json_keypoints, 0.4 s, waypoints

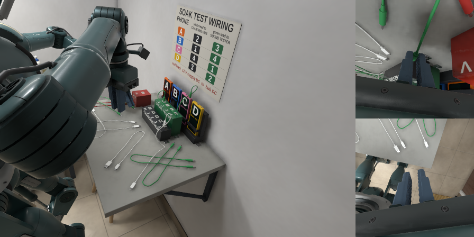R 330 -217 312, 6 3 -100, 44 -90 0, 13. L 518 196 50, 24 -50 -83, 90 44 0, 8. Base. Camera 192 -689 606, 49 68 -55, 85 -51 14
{"right": {"points": [322.0, -220.6, 431.5, 322.4, -202.3, 311.8, 336.8, -231.7, 311.8]}, "left": {"points": [488.5, 255.5, 150.1, 530.5, 202.3, 50.1, 504.9, 189.6, 50.2]}, "base": [0.0, 0.0, 0.000]}

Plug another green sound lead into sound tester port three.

{"right": {"points": [322.7, -221.2, 431.6, 323.2, -202.8, 311.8, 337.6, -232.2, 311.9]}, "left": {"points": [533.8, 154.7, 229.8, 545.3, 152.8, 109.9, 525.9, 147.5, 109.9]}, "base": [-0.2, -0.1, 0.000]}
